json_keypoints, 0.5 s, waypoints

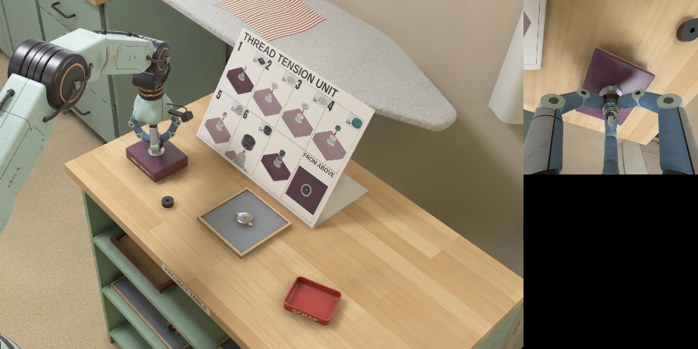R 582 149 59, 1 0 -100, -96 28 -1, 24, tips 0 -20 133, 17 10 132, -17 10 132. Camera -287 -783 1136, 60 42 -68, 61 -79 5
{"arm": {"points": [580.9, 149.4, 179.2, 602.8, 142.8, 59.5, 561.1, 155.1, 59.0], "thumb": [0.0, -19.8, 132.7], "index": [17.2, 9.9, 132.4], "middle": [-16.8, 10.1, 132.4]}}

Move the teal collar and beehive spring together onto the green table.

{"arm": {"points": [580.8, 149.4, 177.4, 593.1, 145.9, 57.5, 570.5, 152.2, 57.3], "thumb": [0.0, -14.1, 130.1], "index": [10.3, 6.0, 128.9], "middle": [-10.0, 5.8, 128.9]}}
